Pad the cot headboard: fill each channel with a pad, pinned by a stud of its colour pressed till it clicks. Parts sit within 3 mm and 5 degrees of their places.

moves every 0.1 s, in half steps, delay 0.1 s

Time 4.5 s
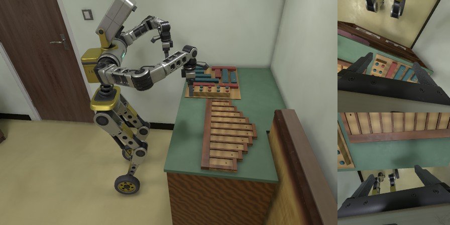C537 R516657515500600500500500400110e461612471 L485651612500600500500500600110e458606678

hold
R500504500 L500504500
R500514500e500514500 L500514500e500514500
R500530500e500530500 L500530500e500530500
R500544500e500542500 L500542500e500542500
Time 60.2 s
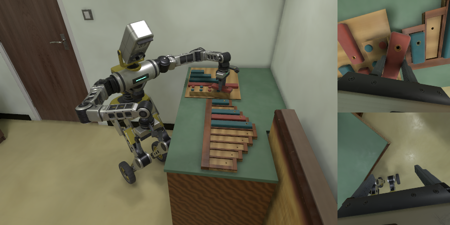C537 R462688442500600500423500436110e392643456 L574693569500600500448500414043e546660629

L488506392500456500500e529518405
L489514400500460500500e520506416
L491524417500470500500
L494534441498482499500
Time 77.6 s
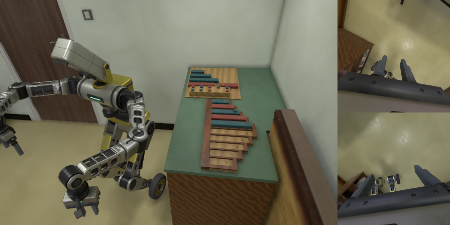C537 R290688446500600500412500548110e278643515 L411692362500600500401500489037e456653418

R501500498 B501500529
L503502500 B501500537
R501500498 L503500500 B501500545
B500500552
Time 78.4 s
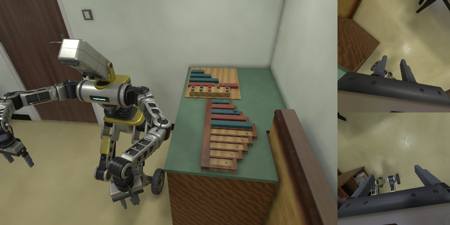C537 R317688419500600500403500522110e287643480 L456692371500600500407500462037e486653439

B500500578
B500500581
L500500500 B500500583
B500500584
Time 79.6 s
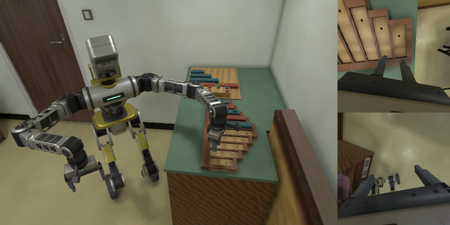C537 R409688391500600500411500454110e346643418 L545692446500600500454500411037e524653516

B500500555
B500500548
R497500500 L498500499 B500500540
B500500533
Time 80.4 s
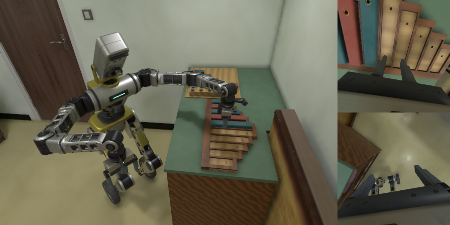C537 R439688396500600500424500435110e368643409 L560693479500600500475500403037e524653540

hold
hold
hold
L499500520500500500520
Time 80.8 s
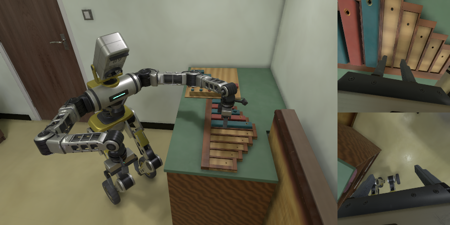C537 R438688396500600500424500435110e368643409 L560693479500600500475500403037e524653540

L497500544
L495502571498500499500
L493502590500498497500
L491500605500498497500
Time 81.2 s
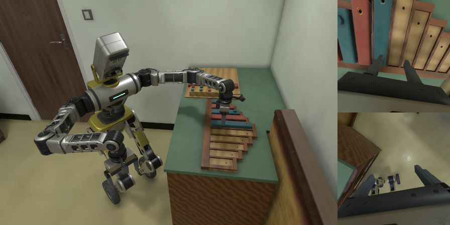C537 R438688396500600500424500435110e368643409 L559693493501600500475500403057e525655555

L492500610
L492500613498498499500
L492502613500498497500
L492500613
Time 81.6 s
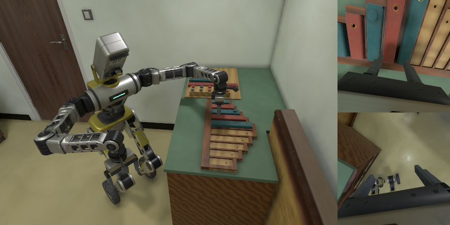C537 R438688396500600500424500435110e368643409 L557693517504600499477499403057e522655579

L492502613500500497500
L491502612500498497500
L491500612500498497500
L493500611
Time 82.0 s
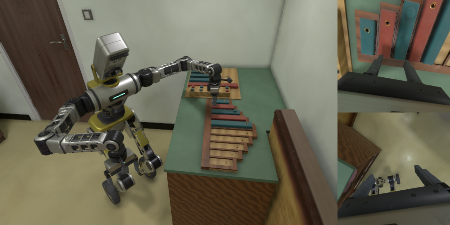C537 R438688396500600500424500435110e368643409 L556693540506600498477500403057e511653599

L492500613500500497500
L492500613500498497500
L491500612500498497500e433490559
L492502610500498497500e435498550
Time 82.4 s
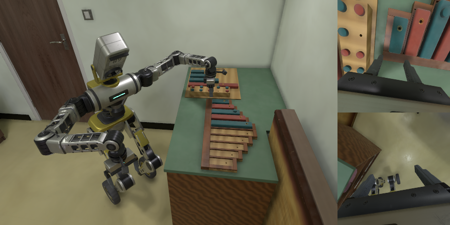C537 R438688396500600500424500435110e368643409 L554693565508600498478500402057e497649614

L493502611e436494543
L492502613500498497500e434494539
L492500613
L492500613501498496500
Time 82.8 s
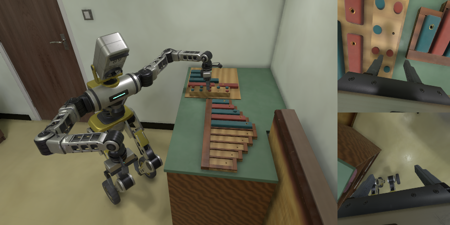C537 R438688396500600500424500435110e368643409 L552693588510599497479499402057e483649622

L492500613
L491500612500498497500
L492502610500498497500e460506514
L493502611501498496500e471508510
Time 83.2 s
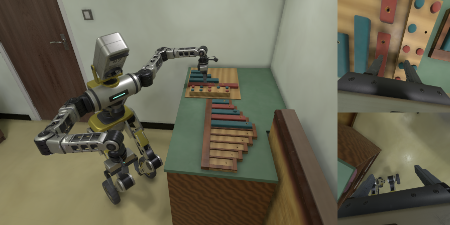C537 R438688396500600500424500435110e368643409 L551694612513599497480500402057e473648626

L492502613e476506506
L492500613500498497500e489504504
L492500610498498496500e493504502
L493504603501500496500e500504500
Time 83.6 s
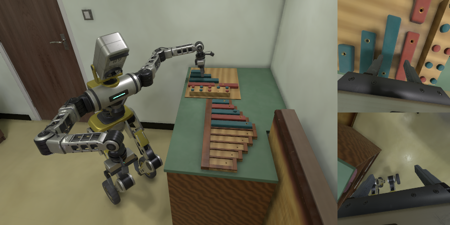C537 R438688396500600500424500435110e368642409 L549694636515599496482499402057e470649627

L495508594501500496500
L497518576
L497526557
L497528532
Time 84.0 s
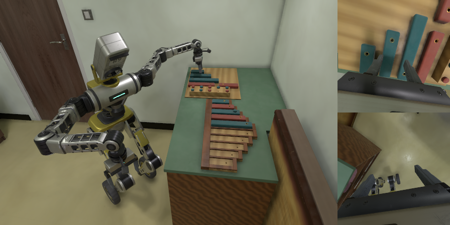C537 R438688396500600500424500435110e368643409 L548697653517598496481499402057e473651626

L499524514
L502514504
hold
hold
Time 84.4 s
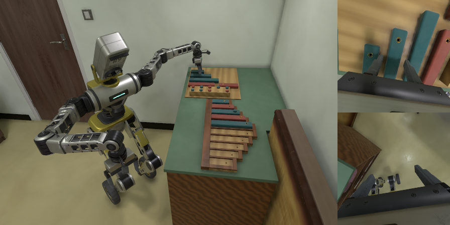C537 R438688396500600500424500435110e368643409 L548701655517598497481500402057e473652626

L500500500
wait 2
L500514497500498500500
L499528494
L498536496
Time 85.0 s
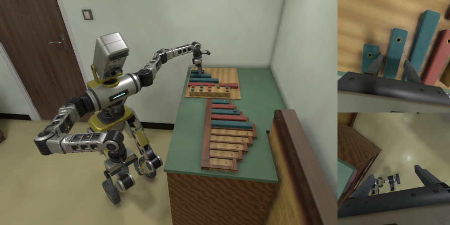C537 R438688396500600500424500435110e368643409 L548704654517599497482500402057e473653626

L498532499
L500524500
L500516500
hold
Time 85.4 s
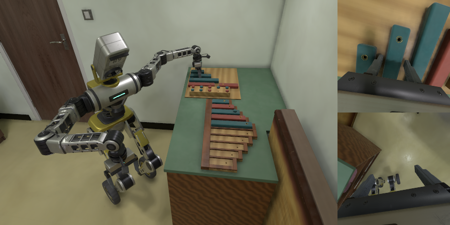C537 R438688396500600500424500435110e368643409 L548709654517599497482500402057e472655627

L500502500
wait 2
L500500500500500500460
L500500500500500500460
L500500500500500500460
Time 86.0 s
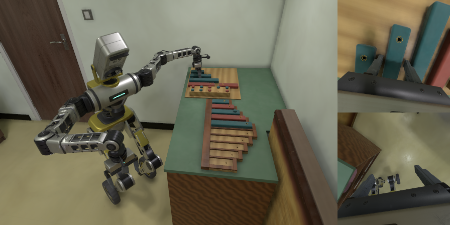C537 R438688396500600500424500435110e368643409 L548709654517598497482500402044e472655627

L500500500500500500490
L500494500500500500490
L500482500500500500490
L500468500
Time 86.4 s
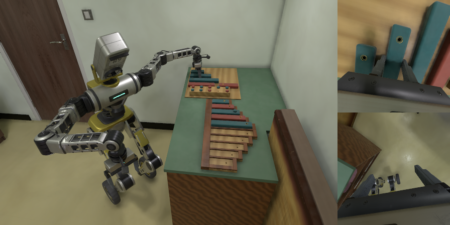C537 R438688396500600500424500435110e368643409 L548709654517599497482500402043e472654627

L500456500e498490499
L500446487
L503438461
L504448433
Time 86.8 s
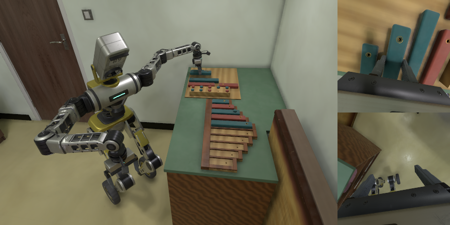C537 R438688396500600500424500435110e368643409 L548699652517598497482500402043e472650627

L504470407
L506488393
L507496389e496504502
L507500389
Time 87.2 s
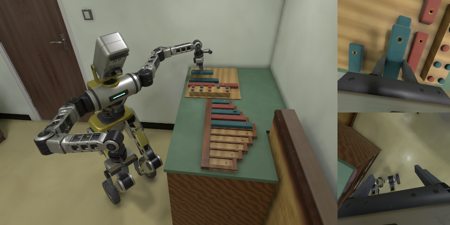C537 R438688396500600500424500435110e368642409 L549693632517599498482501402043e468649628

L508502390
L507502389
L507500389e528498492
L507498389e535504490
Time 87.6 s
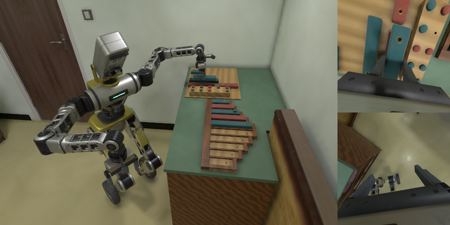C537 R438688396500600500424500435110e368642409 L550693609517599497482500402043e472648626

L508500390
L508500390
L505500390
L505500390
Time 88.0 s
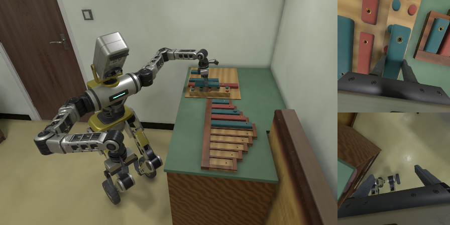C537 R438688396500600500424500435110e368642409 L552693585517598497482500402043e482648623

L505500390e565510465
L508500390
L508498390
L505500390
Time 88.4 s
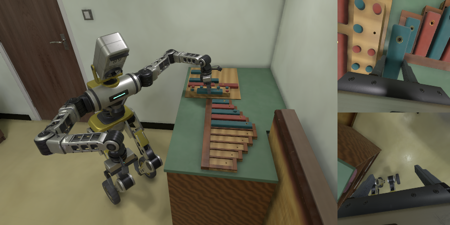C537 R438688396500600500424500435110e368643409 L553693562517599497482500402043e497650614

L507500389
L507500389
L508500390
L507500391
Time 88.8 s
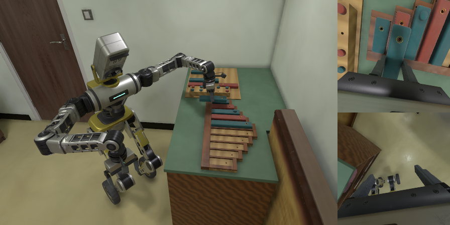C537 R438688396500600500424500435110e368643409 L554693538517599497482500402043e511653599

L505500390
L507498389e548508407
L507498389
L507498391
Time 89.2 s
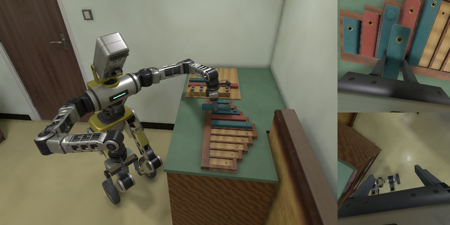C537 R438688396500600500424500435110e368642409 L556693514517599497482500402043e522655579

L507500391
L507500389
L507500389
L507500389
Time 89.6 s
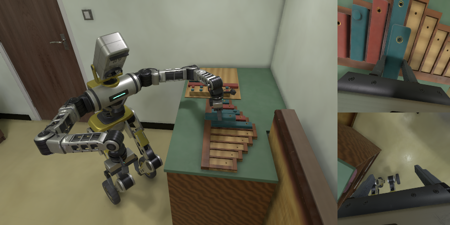C537 R438688396500600500424500435110e368643409 L557693491516599497482500402043e525656556

L507500391
L506504396
L507512404
L505526421
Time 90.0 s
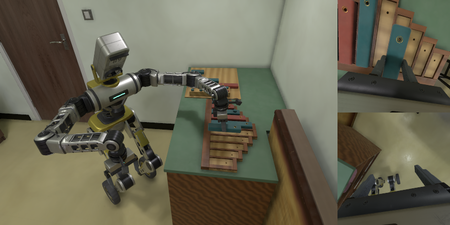C537 R438688396500600500424500435110e368643409 L558693468516599497482500402043e522655532

L506536445
L504538467
L504532485
L501522496
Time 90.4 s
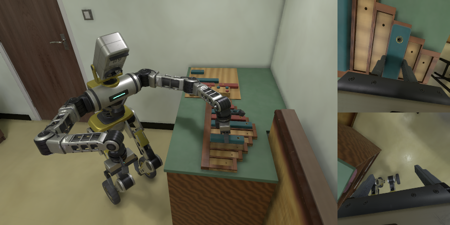C537 R438688396500600500424500435110e368643409 L559700457517599497482500402043e518657523

L502510501
hold
L500500500
hold
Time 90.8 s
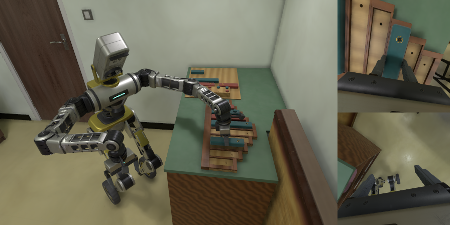C537 R438688396500600500424500435110e368643409 L559703457517598497482500402043e518657524

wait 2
L503510500499500494500
L504518498499498492500
L501520498499498494500
L500514497
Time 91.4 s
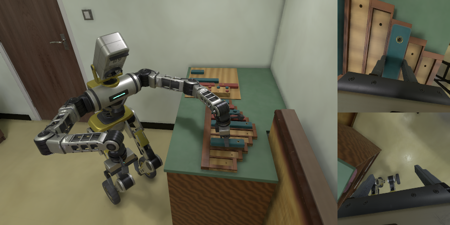C537 R438688396500600500424500435110e368643409 L559705457521598497483500401043e519659525

L497508500
L494508501500500500500
L497512500502500504500
L500514500501500508500
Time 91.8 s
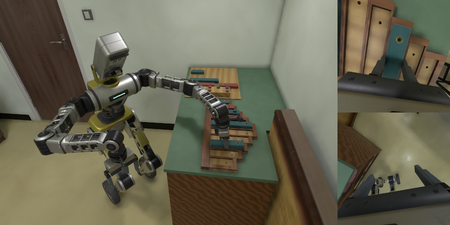C537 R438688396500600500424500435110e368643409 L559707457521598497483500401043e519660525

hold
L498508499
hold
hold
L500508500500500500510
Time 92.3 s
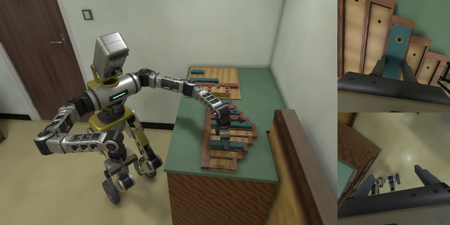C537 R438688396500600500424500435110e368643409 L559708457517598497483500401043e518660523

L500508500500500500504
L500502500
L500488500
L500476500
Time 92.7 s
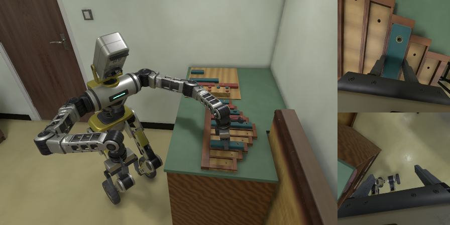C537 R438688396500600500424500435110e368643409 L559708457517599497483500401047e518660523

L500466500
L501456514
L498444540501500498500
L495448569500500497500
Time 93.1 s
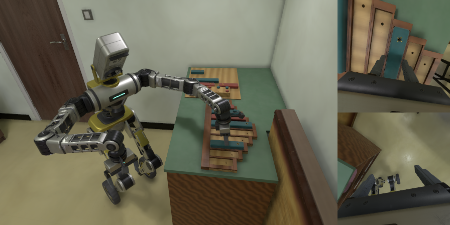C537 R438688396500600500424500435110e368643409 L559699461518598497483500401047e520656528

L493468593498500496500
L493490609499500494500
L492498616501500496500
L491500614501500496500
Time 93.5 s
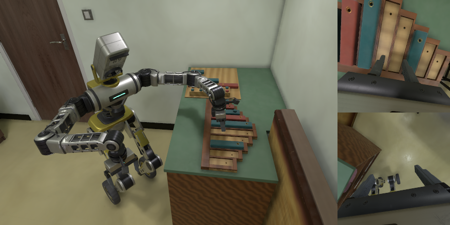C537 R438688396500600500424500435110e368643409 L557694482522597496483500401047e525657552

L491502614500500497500
L491502614498500496500
L492502616499500494500
L491500614499500494500
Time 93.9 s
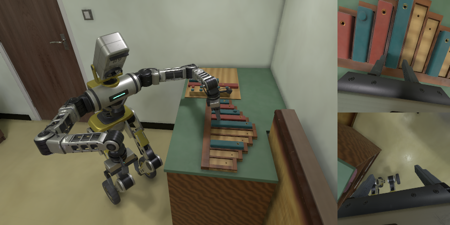C537 R438688396500600500424500435110e368643409 L556694507526596495483500401047e522657577

L491500614501500496500
L491500614501500496500
L492500613498500496500
L492500613498500496500
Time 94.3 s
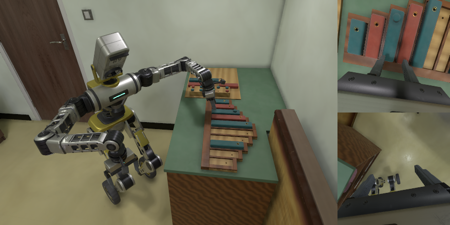C537 R438688396500600500424500435110e368643409 L554694531530595495483500401047e511653600

L492500613499500494500e420480587
L492500613501500496500
L492500613499500494500
L491500614499500494500
